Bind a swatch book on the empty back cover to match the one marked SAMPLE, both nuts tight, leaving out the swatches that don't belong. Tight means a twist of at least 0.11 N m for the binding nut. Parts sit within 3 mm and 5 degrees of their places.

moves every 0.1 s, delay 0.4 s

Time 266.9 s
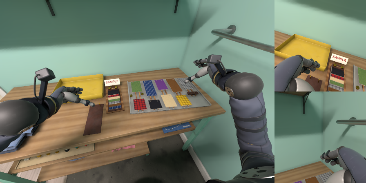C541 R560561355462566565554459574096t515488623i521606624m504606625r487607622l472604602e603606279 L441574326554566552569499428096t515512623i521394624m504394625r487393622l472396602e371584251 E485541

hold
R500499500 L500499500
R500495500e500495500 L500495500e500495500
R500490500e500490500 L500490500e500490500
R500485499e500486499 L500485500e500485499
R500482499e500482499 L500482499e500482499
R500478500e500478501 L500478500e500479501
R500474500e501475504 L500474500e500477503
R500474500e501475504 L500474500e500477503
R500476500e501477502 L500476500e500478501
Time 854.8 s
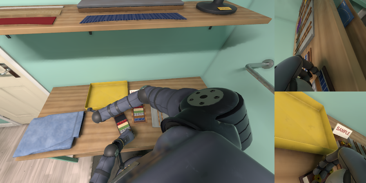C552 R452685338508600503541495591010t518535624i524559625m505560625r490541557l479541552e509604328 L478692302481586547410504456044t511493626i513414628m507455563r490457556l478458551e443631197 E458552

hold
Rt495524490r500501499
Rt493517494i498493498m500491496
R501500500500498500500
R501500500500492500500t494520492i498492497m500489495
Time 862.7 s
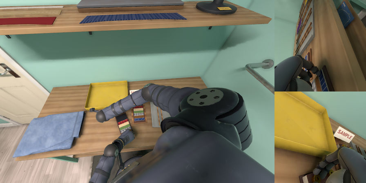C552 R455685340507600503537495593012t515533624i524559625m506560625r490540560l479539555e513603330 L478692302482586548410505457043t509492626i514413628m507455563r490457556l478458551e442631197 E458552

R500500501500493500500i497488496r499501498l500501499
R500500501500490500500l500501499
R500500501500487500500
R500500501500484500500i497487495r500502499
R500500501500483500500
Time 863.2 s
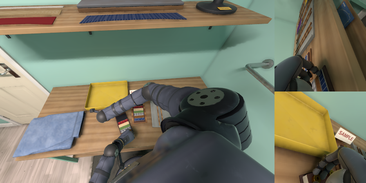C552 R455685340507600503533495594010t515534624i525559625m505559624r491541557l479540552e513602331 L479692302482586548410505457043t509492626i514413628m507455563r490457556l478458551e443631197 E458552

R500501500499489500500
hold
hold
R500501501500492500500t499525489m501492496e503495505
R500502501500485500500
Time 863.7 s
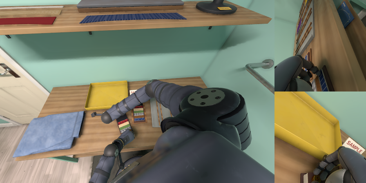C552 R455685340506600505508495600010t518534624i523560625m505558624r490543556l478541551e518600334 L478692302482586548410505457043t509492626i514413628m507455563r490457556l478458551e442631197 E458552

R500502501500489500500
Rt496524490i498486495
hold
R499501501
R499501501500498501500t494524490
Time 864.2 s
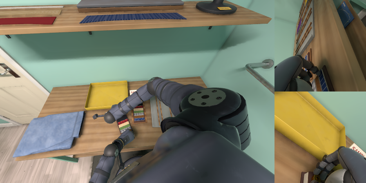C552 R455685340506600506494495600010t520534624i523560625m505558624r490543556l478541551e520598336 L478692302482586548410505456043t509492626i514413628m507455563r490457556l478458551e442631198 E458552

R499501501500492501500
R500501501500486500500
R499501501499489500500
Rt493525489i497486494
hold
